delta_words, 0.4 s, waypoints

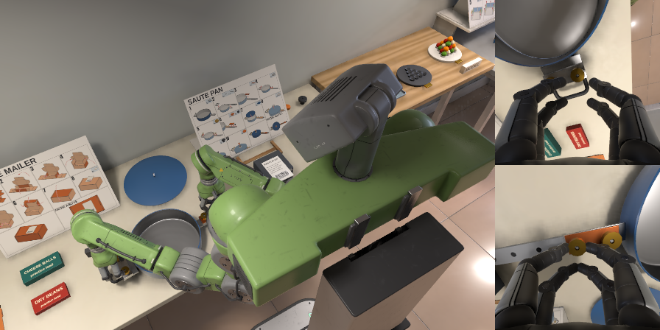R -162 1155 777, 0 100 0, -92 0 -40, 20, tips 19 -18 146, 18 18 146, -18 5 146, -18 -5 146. L -459 1123 525, 0 100 0, 24 0 -97, 33, tips 18 24 146, 18 -25 146, -18 -24 147, -18 24 147. Base. Camera 2041, -3 77 64, 100 3 0

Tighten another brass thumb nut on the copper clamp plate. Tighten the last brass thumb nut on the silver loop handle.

R right 8 away 2 cw 25 close 19t500531482i500456472m500460468r500540467 L right 0 close 1t500500500i500500500m500501500r500500500 B500500500
